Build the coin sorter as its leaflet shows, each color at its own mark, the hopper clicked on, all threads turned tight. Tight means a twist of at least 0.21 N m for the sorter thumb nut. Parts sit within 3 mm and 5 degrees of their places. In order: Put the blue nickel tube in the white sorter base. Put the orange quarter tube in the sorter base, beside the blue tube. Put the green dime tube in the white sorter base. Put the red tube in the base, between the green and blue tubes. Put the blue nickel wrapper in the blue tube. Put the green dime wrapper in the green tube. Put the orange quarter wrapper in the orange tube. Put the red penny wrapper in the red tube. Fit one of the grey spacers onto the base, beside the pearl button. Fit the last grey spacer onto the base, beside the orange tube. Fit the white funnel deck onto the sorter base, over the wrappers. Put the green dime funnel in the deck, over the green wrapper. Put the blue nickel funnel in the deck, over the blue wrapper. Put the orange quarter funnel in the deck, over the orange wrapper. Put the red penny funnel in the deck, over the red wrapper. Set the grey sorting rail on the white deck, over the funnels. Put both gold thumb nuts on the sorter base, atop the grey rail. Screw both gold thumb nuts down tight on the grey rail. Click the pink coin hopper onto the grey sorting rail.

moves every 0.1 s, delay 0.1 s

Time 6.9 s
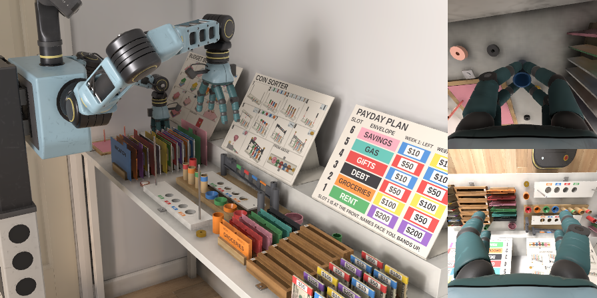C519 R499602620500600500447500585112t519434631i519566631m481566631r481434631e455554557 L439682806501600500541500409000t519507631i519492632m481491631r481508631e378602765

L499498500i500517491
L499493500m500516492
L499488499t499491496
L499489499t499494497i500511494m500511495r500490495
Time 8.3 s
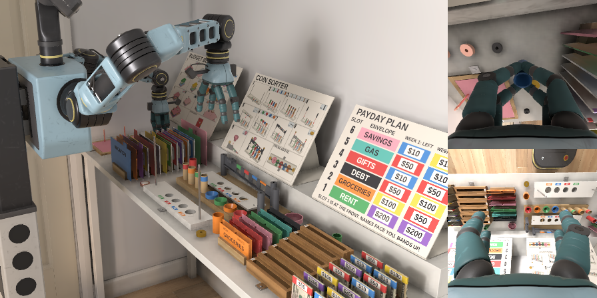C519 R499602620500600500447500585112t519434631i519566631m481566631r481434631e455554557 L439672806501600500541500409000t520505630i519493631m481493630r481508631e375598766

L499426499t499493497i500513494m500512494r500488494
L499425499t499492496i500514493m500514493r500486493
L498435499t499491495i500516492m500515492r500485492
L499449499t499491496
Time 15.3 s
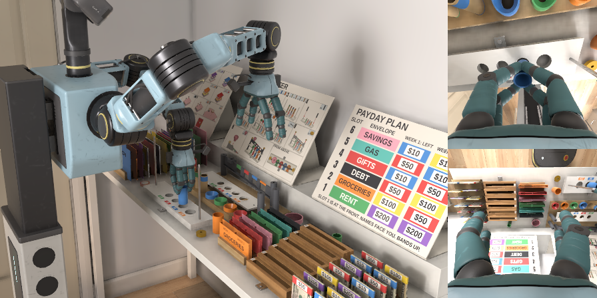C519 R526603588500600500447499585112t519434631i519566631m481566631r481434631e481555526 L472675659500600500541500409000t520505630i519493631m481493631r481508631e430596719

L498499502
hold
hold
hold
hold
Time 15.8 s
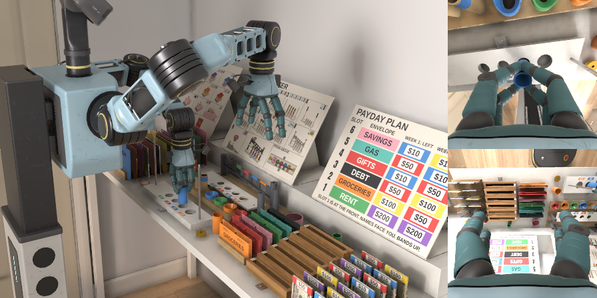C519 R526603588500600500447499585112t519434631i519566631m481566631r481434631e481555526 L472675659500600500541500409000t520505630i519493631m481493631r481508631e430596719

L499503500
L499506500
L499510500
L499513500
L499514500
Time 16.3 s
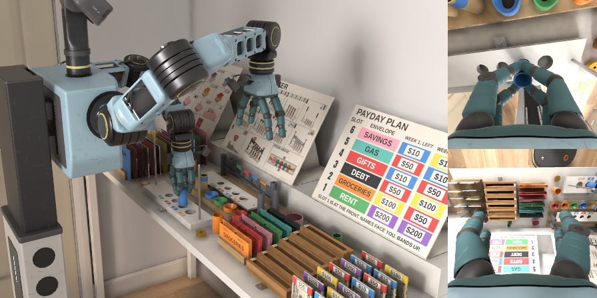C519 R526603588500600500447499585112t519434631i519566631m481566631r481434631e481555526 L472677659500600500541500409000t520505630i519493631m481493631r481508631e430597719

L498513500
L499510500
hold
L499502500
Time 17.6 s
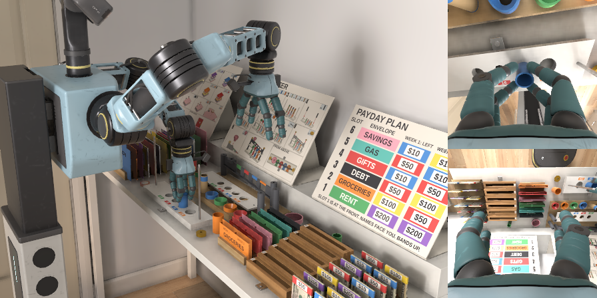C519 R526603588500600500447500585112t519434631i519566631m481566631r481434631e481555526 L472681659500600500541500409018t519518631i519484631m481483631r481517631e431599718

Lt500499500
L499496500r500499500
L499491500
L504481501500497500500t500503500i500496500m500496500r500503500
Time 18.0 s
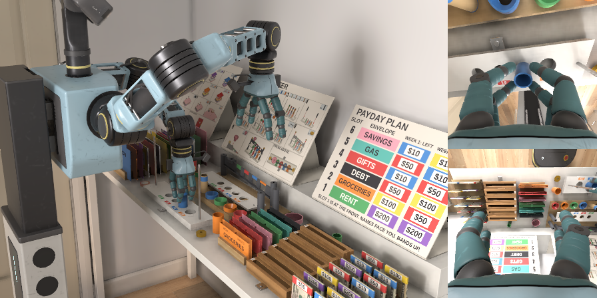C519 R526603588500600500447499585112t519434631i519566631m481566631r481434631e481555526 L472680659500600500541500409019t519518631i519482631m481482631r481518631e431599718

L513470502500493500500
L528463502500484500500t500503500
L544461500500475500500
L555463495500466500500
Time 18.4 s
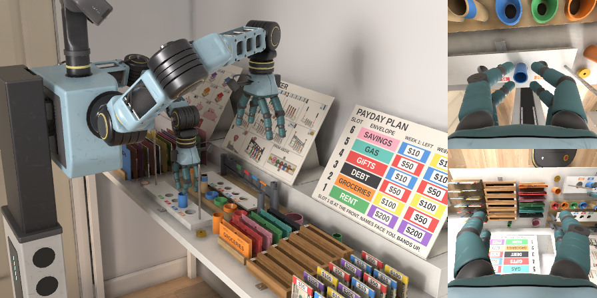C519 R525602588500600500447500585112t519434631i519566631m481566631r481434631e481555526 L479670660500600500552500415026t519521631i519479631m481479631r481521631e432595717

L560463487500458499500
L556462476500453499500
L547460464500449499500
L534462452500448499500
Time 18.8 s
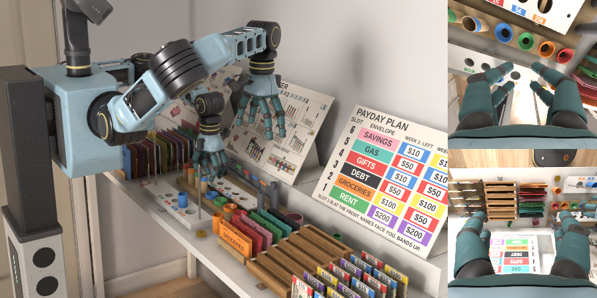C519 R526603588500600500447500585112t519434631i519566631m481566631r481434631e481554526 L497659654499600500585501447027t519521631i519479631m481479631r481521631e441592706

L520468441500449499500
L507485437500453499500
L498508439500460499500
L492533449500469499500
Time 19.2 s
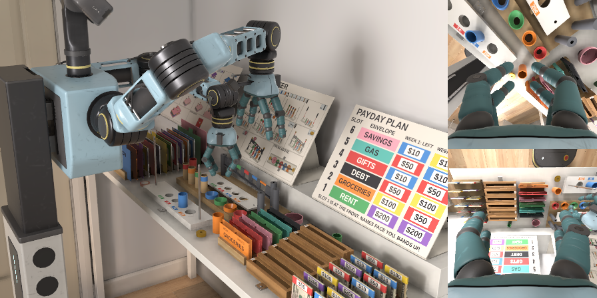C519 R526603588500600500447500585112t519434631i519566631m481566631r481434631e481554526 L502653636499600501600501495027t519521631i519479631m481479631r481521631e448590690

L491552463500478499500
L493557477500486499500
L495552487
L496538494
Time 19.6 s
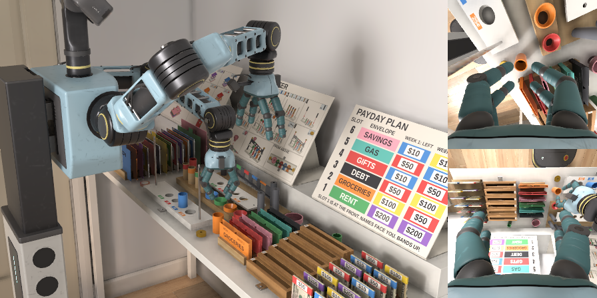C519 R526603588500600500447500585112t519434631i519566631m481566631r481434631e481554526 L500668627499600501599501515027t519521631i519478631m481478631r481521631e450597682

L497523497
hold
hold
hold
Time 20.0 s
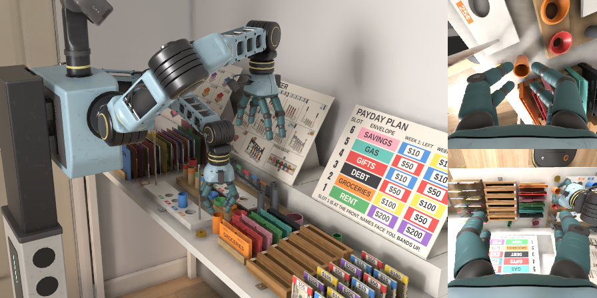C519 R526602588500600500447500585112t519434631i519566631m481566631r481434631e481554526 L500674626500600501599500516027t519521631i519478631m481478631r481521631e451600681

hold
hold
L497507500
L497515500
L497520500
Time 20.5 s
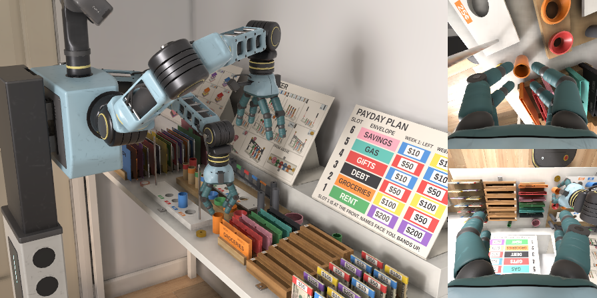C519 R526603588500600500447499585112t519434631i519566631m481566631r481434631e481554526 L500676626500600501599500516027t519521631i519478631m481478631r481521631e451601681

L497520500t500495500i500505500m500505500r500495500
L498515501
L498509500t500495500i500505500m500505500r500495500
Lt500495500i500505500m500505500r500495500
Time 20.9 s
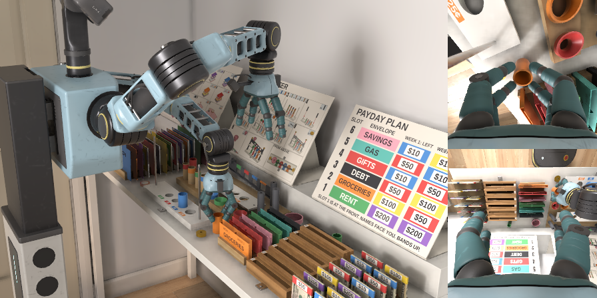C519 R526603588500600500447499585112t519434631i519566631m481566631r481434631e481554526 L499681626500600501599500516018t519517631i519483631m481483631r481517631e450604680

Lt500495500i500505500m500505500r500495500
Lt500495500i500505500m500505500r500495500
Lt500495500i500501500m500505500r500499500
Lt500498499i500505498m500504498r500496498
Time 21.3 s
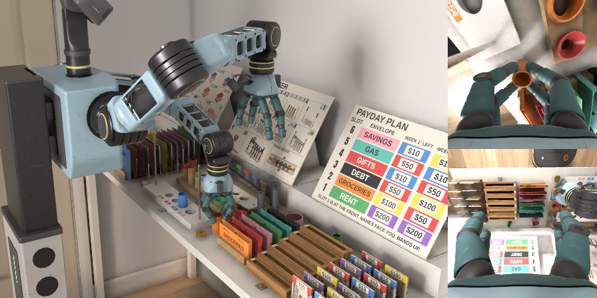C519 R526602588500600500447499585112t519434631i519566631m481566631r481434631e481554526 L499682626500600501599500516010t519512632i519486632m481487632r481514632e450604680

Lt500495497i500511495m500510495r500489495
Lt500491495i500517492m500515492r500484492
Lr500485493
Lt499491496i500514494m500513494r500486494
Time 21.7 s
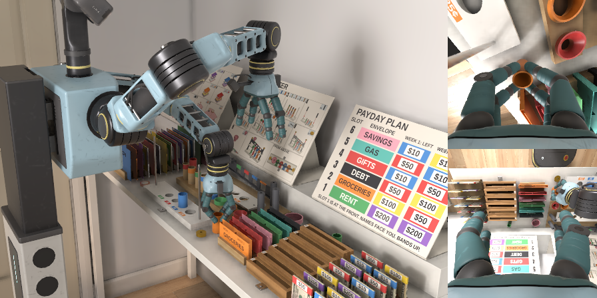C519 R526603588500600500447499585112t519434631i519566631m481566631r481434631e481554526 L499682626500600501599500516004t519510630i519490630m481490629r481510630e450604680

Lr500487495
L499494501
L499489501
L499488501
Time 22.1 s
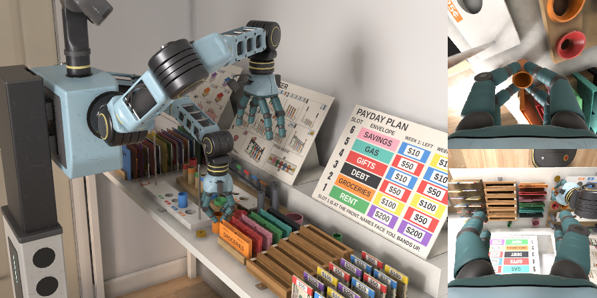C519 R526603588500600500447499585112t519434631i519566631m481566631r481434631e481554526 L499681626500600501599500516004t519510630i519490630m481490629r481510630e450603680

hold
hold
hold
hold
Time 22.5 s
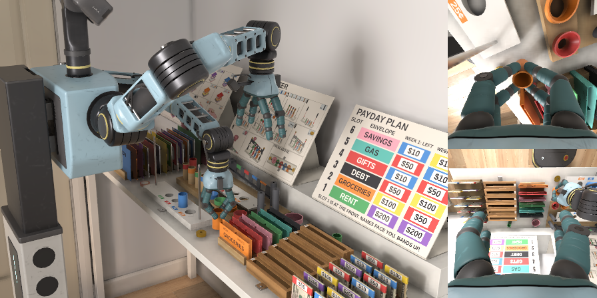C519 R526603588500600500447499585112t519434631i519566631m481566631r481434631e481554526 L499679626500600501599500516004t519510630i519490630m481490629r481510630e450602681

L502492508500498500500
L505484518500496500500
L509477534500493500500
L509475549500490500500
L500476558500485500500
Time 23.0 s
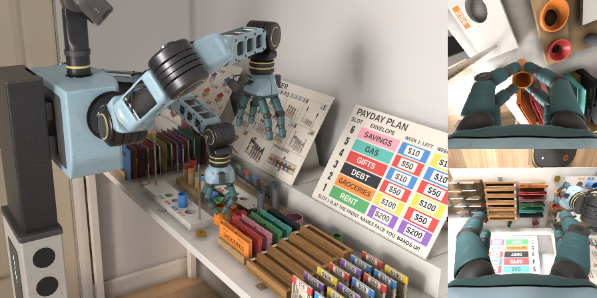C519 R526603588500600501447499585112t519434631i519566631m481566631r481434631e481554526 L501674632500600501598500520004t519510630i519490630m481490629r481510630e449599686

L487480560500482500500e482481552
L467487548500480500500e478482552
Re502497500 L449494532500480500500e476483548
L437500513500482500500
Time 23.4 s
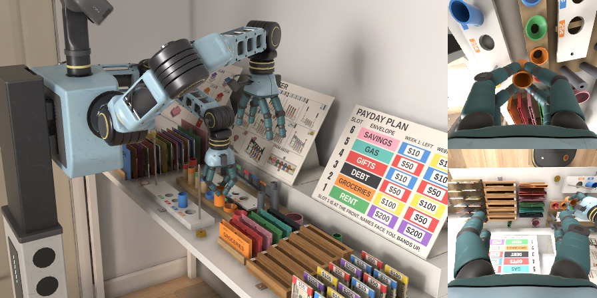C519 R526602588500600501447499585112t519434631i519566631m481566631r481434631e481554526 L497669648501600500593499537004t519510630i519490630m481490629r481510630e443593702

L435505499500484501500
L450513494
L469519495
L485518497
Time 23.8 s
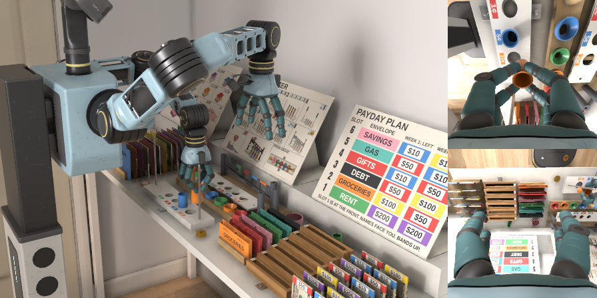C519 R525602588500600501447499585112t519434631i519566631m481566631r481434631e481554526 L480670649501600501586499551004t519510630i519490630m481490629r481510630e439592709

L494512500500499501500
L497505500
hold
hold
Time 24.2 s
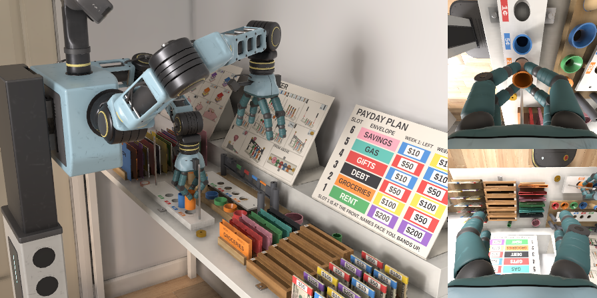C519 R526603588500600500447499585112t519434631i519566631m481566631r481434631e481554526 L478674649500600501585500553004t519510630i519490630m481490629r481510630e439594709

hold
L499503500
L499506500
L499510500
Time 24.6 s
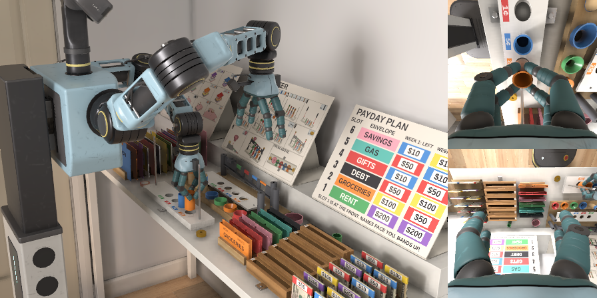C519 R526603588500600500447499585112t519434631i519566631m481566631r481434631e481554526 L478675649500600501585500553004t519510630i519490630m481490629r481510630e439594709

L499512500
L499513500
L499513500
Lm501512496r501486494
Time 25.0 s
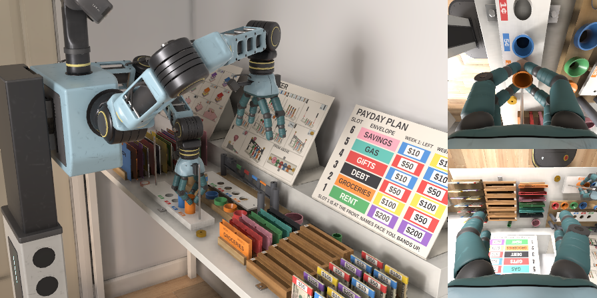C519 R526603588500600500447499585112t519434631i519566631m481566631r481434631e481554526 L478679649500600501585500553004t519510630i519490630m481490629r481510630e439596708

L498505500
hold
Li501513494m501513494r501487494
hold
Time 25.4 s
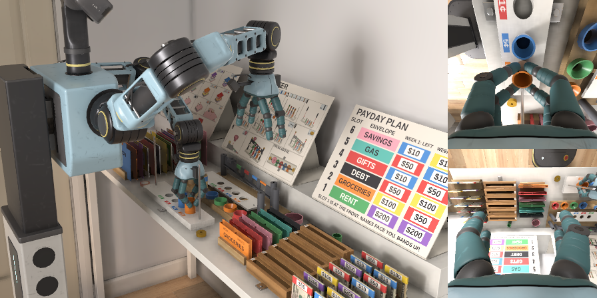C519 R526603588500600500447499585112t519434631i519566631m481566631r481434631e481554526 L478680648500600501585500553004t519510630i519490630m481490630r481510630e439597708

hold
R499499500
R502498496501502500500
R508498489504504500500
R515497479507507499500e495514486
R523499468511510499500e493521480
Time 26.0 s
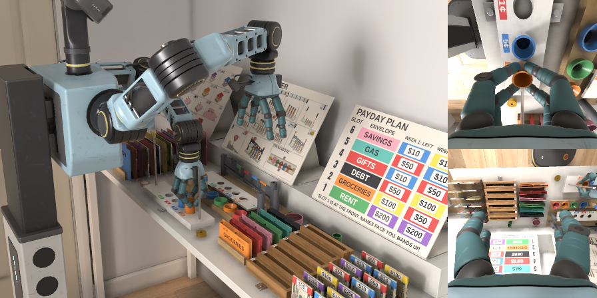C519 R527602587500600502449498586112t519434631i519566631m481566631r481434631e481556524 L478680649500600501585500553004t519510630i519490630m481490630r481510630e439597708

R529502458514512500500e492529475
R534509451516514501500e494537473
R536519448518514503500
R537533450519514504500e503554477
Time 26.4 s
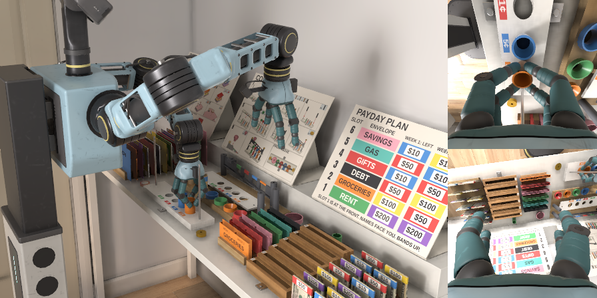C519 R536603574500598518460484590112t519434631i519566631m481566631r481434631e479566515 L478680648500600501585500553004t519510630i519490630m481490630r481510630e439597708

R536547458520511506500e509561483
R535560471519507507500e517565492
R533570491516502508500e527565503
R531574512512496509500e536562518 Le502501499
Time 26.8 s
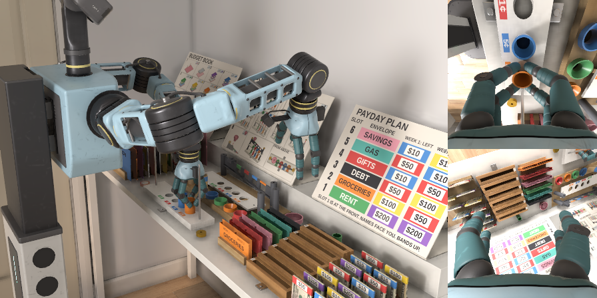C519 R548617562497592539473461588112t519434631i519566631m481566631r481434631e482585511 L478680648500600501585500553004t519510630i519490630m481490630r481510630e439597708

R529573533508491508500e544557531
R528566550503486505500e548540542
R526553561497482502500e550525553 Le502498498
R526536564491479497500e549508559
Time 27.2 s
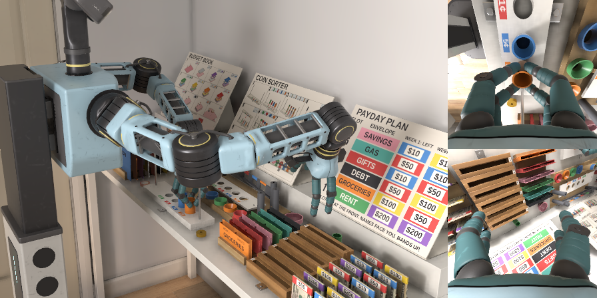C519 R557639571484587547469450581112t519434631i519566631m481566631r481434631e496600522 L478681648500600501585500553004t519510630i519490630m481490630r481510630e439598708

R527518561485478493500e546493564
R529503552482480489500e539479562
R530489541479483486500e530471559 Le501499499
R530479529479487485500e522466553
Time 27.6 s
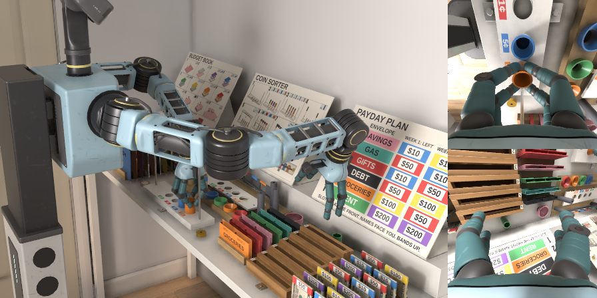C519 R566646589480593531449463577112t519434631i519566631m481566631r481434631e508597541 L478680649500600501585500553004t519510630i519490630m481490630r481510630e439597708

R528474518479491485500e515466546 Lt499492497i501513494m501513494r501487494
R525471510481495486500e510468539
R522471504484498487500e506471531 Li501513494m501513494r501487494
R517474501487499490500e503476526 Li501513494m501513494r501487494
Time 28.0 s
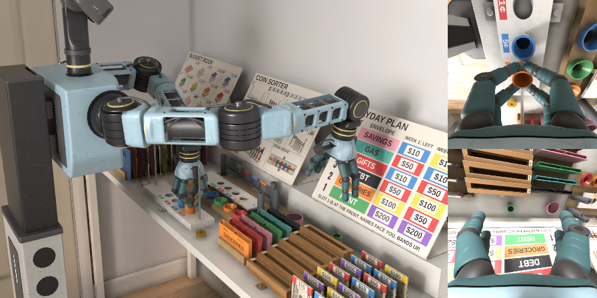C519 R575639594492599510437487577112t519434631i519566631m481566631r481434631e512587553 L478680649500600501585500553004t519510630i519490630m481490630r481510630e440597708

R512480500491500492500 Li501513494m501513494r501487494
Li501513495m501513494r501487494
Li501513495m501513494r501487494
Li501513494m501513494r501487494
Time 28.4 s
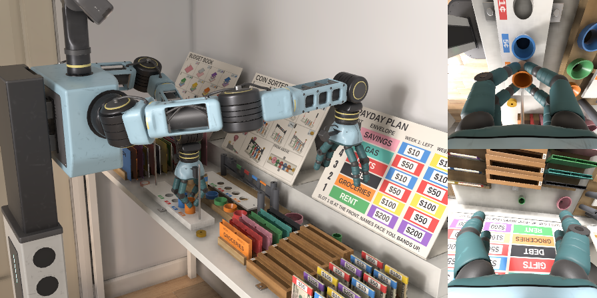C519 R579634594499600501437499577112t519434631i519566631m481566631r481434631e512583557 L478680649500600501585500553004t519510630i519489630m481490630r481510630e440596708

Li501514494m501513494r501487494
Li501514494m501513494r501487494
Li501513494m501513494r501487494
Li501513494m501513494r501487494
Li501513494m501513494r501487494
R497498500 Li501513494m501513494r501487494
R496498500 Li501513494m501513493r501487494
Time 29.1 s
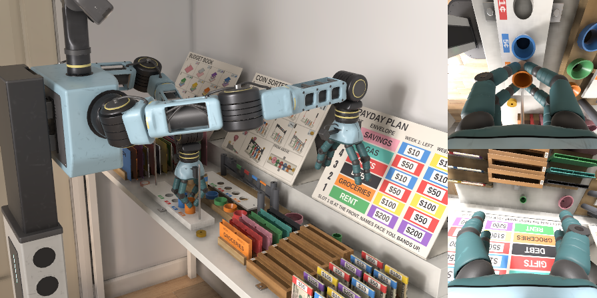C519 R579634594500600500437500577112t519434631i519566631m481566631r481434631e512583556 L478680649500600501585500553004t519510630i519490630m481490630r481510630e440596708

Li501513494m501514493r501487494
Li501513494m501513494r501487494
Li501513494m501513494r501487494
Li502513494m502513494r502487494
Li502513494m502513494r502487494
Li502513494m502513494r502487494
Lt499495498i501510496m501509496r501491496
Lt500498499i500503499m500503499r500497499
Lt500501500i500499500m500499500r500501500
Lt500503500i500497500m500497500r500503500
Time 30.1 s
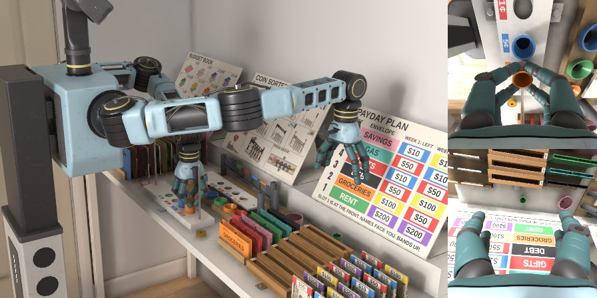C519 R579633594500600500437500577112t519434631i519566631m481566631r481434631e512583556 L478680648500600501585500553006t519511630i519488631m481489630r481511630e440596708

Lt500505500i500495500m500495500r500505500
Lt499508500i500492500m500492500r500508500
Lt499508500i500492500m500492500r500508500
Lt499504501i500495501m500495501r500505501
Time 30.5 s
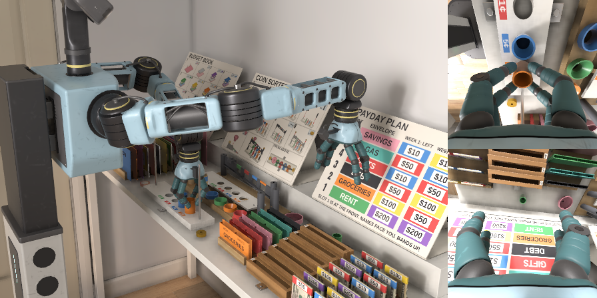C519 R579633594500600500437500577112t519434631i519566631m481566631r481434631e512583556 L478680649500600501585500553021t519519630i519481631m481482630r481518630e440596708

R498500500 L499498500t500501501i500499501m500498501r500501501
R498507500 L499493500i500501500
R498518500 L498485503t500508500i500493500m500492500r500507500
R498536500 L496473511498502500500t500518500i500482500m500482500r500518500
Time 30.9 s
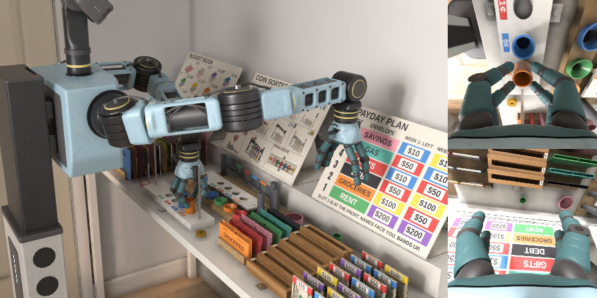C519 R579635594500600500437500577112t519434631i519566631m481566631r481434631e512583556 L478679649500600501585500553027t519522631i519479631m481478631r481521631e439596708

R498552500t500507500i500493500m500493500r500507500 L493463524496505500500
R498562500t500512500i500488500m500488500r500512500 L488459540494510500500
R497567501t500511500i500489500m500489500r500511500 L484459554492513501500
R497568501t500511500i500489500m500489500r500511500 L481461562491516501500
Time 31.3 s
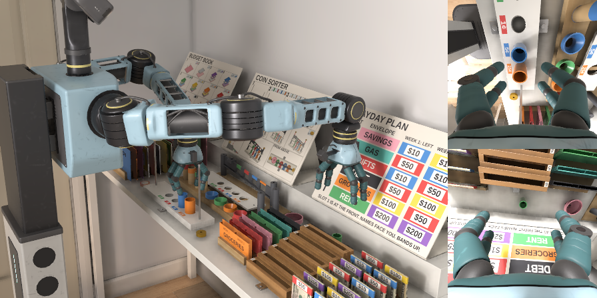C519 R579652594500600500437500578095t519445631i519556632m481556632r481444632e513590556 L475668658500600496589502546058t519537631i519463631m481463631r481537631e430590718

R497566500t500511500i500489500m500489500r500511500 L480463566490516501500
R498555499t500511500i500489500m500489500r500511500 L480464567489517500500
R498542499t500511500i500489500m500489500r500511500 L480465568489517500500
R498525500t500511500i500490500m500490500r500510500 L480464568489517499500
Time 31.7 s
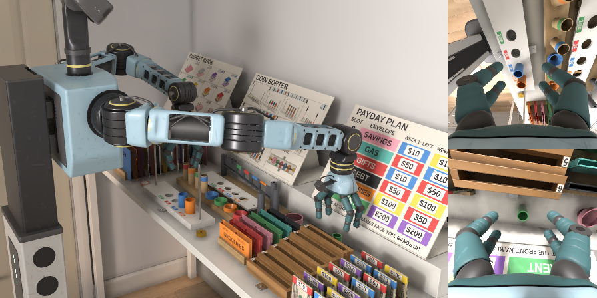C519 R579671594499600500437500578069t519458631i519544632m481544632r481456632e513598558 L470657678499599484595506529059t519538631i519462631m481462631r481538631e410588732

Rt500511500i500489500m500489500r500511500 L479464569489517499500
Rt500512500i500489500m500489500r500511500 L479464569489517498500
Rt500512499i500489499m500489499r500512499 L479465569489517498500
Rt500513499i500487499m500487499r500513499 L479465569489516498500
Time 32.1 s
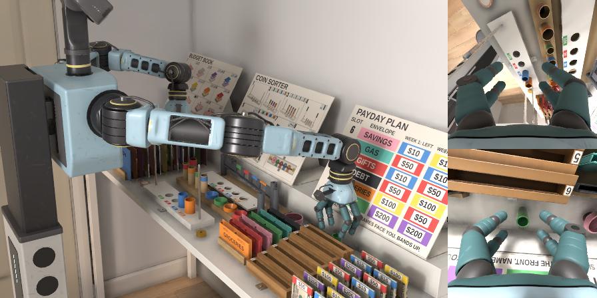C519 R578674594500600500437500578042t519473631i519531631m481531631r481469631e513599558 L464646698497596473599506511059t519538631i519462631m481462631r481538631e392588737

Rt500506500i500487500m500487500r500513500 L480465568489516497500e470496502
Rt500504500i500490500m500489500r500507500 L480465568489516496500
Rt500503500i500495500m500495500r500505500 L481467565490515496500
Rt500505499i500494498m500494498r500506498 L483476553491513497500
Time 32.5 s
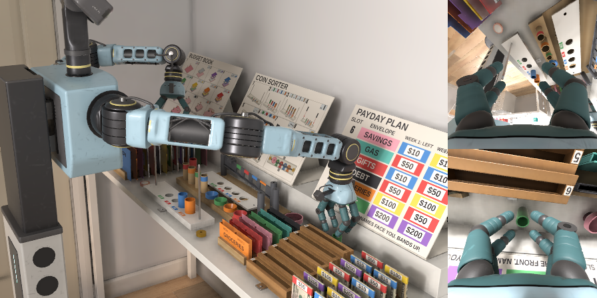C519 R578674594500600500437500578022t519481631i519519631m481519631r481480631e513600558 L458635718496593463600503495059t519538631i519462631m481462631r481538631e383588737

Rt500514495i500480492m500480492r500522492 L487487539494509498500
Rt500506498i500490497m500490497r500510497 L492495523496506499500
Rt500511495i500482492m500482492r500517492
Rt500492503i500510504m500510504r500490504
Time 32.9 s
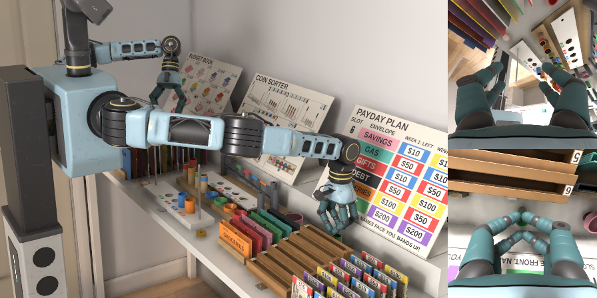C519 R578674595500600500437500578000t519491628i519505626m481506627r481493627e513600558 L455632728494591458599500486059t519538631i519462631m481462631r481538631e382588737

Ri500512505m500511504
hold
Rt500497501
hold
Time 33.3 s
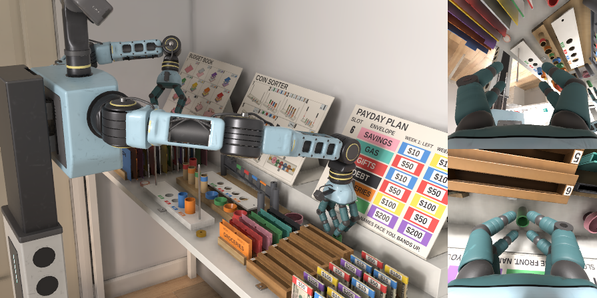C519 R578674594500600500437500578017t519483631i519516631m481516631r481484631e513600558 L455632728494591458599500486059t519538631i519462631m481462631r481538631e382588737

hold
R500500499 L499500499
L499500498
hold
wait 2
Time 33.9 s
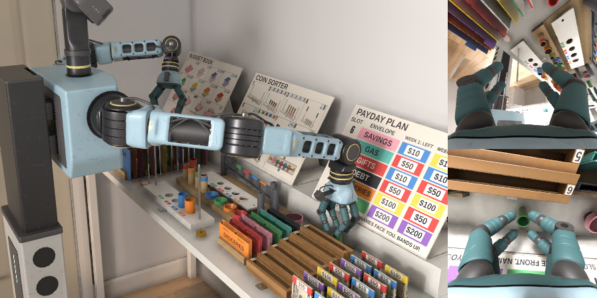C519 R579674594500600500437500578018t519483631i519517631m481517631r481483631e513600558 L455632728494591458599500486059t519538631i519462631m481462631r481538631e382588737

R500507501
R501515503
R501521503
R500521502t500504500i500495500m500496500r500505500
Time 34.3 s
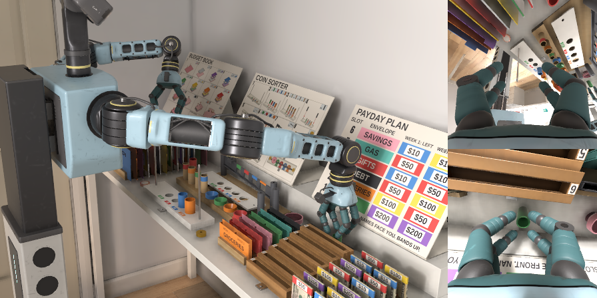C519 R579677595500600500437500578018t519483631i519517631m481517631r481483631e513602561 L455632728494591458599500486059t519538631i519462631m481462631r481538631e382588737

R499515500
R499509499t500504500i500495500m500495500r500505500
Rt500504500i500495500m500496500r500505500
R498501499t500504500i500495500m500496500r500505500
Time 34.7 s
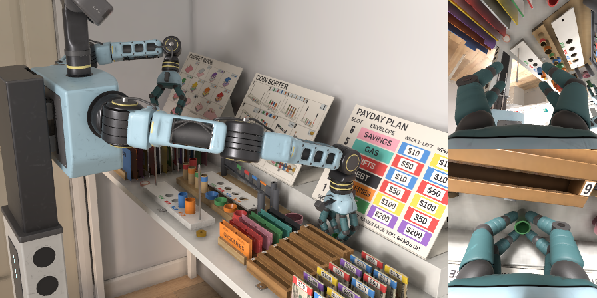C519 R579682595500600500437500577007t519488631i519511631m481512631r481489631e513604563 L455632728494591458599500486059t519538631i519462631m481462631r481538631e382588737

Rt500504500i500495500m500496500r500505500
Rt500504500i500494500m500496500r500505500
Rt500505500i500496500m500495500r500504500
Rt500505500m500495500
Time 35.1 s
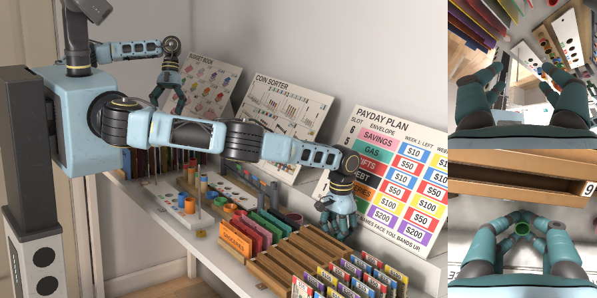C519 R579682595500600500437500578000t519492631i519507632m481508631r481493632e513604562 L455632728494591458599500486059t519538631i519462631m481462631r481538631e382588737

Rt500504498i500492496m500493497r500507497
Rt500508496i500485493m500487494r500515493
Rt500511494i500481490m500483491r500519490
R499498500
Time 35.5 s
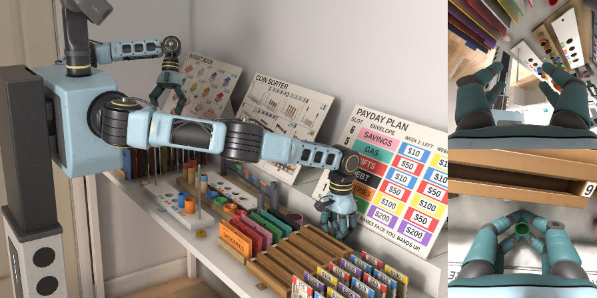C519 R579682595500600500437500578000t519494631i519505631m481506631r481495631e513604562 L455632728494591458599500486059t519538631i519462631m481462631r481538631e382588737

R499493500
R499489499
R498489499
Rr500514492
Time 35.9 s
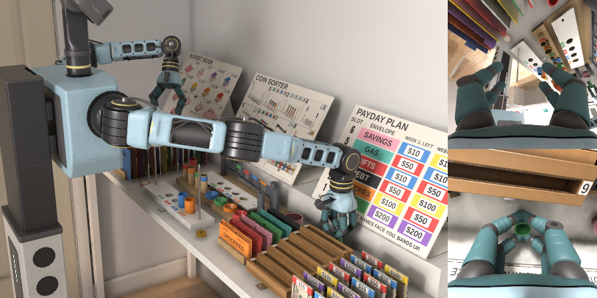C519 R579680595500600500437500578000t519496629i519503631m481504630r481498630e513603562 L455632728494591458599500486059t519538631i519462631m481462631r481538631e382588737

hold
hold
R499498500
hold
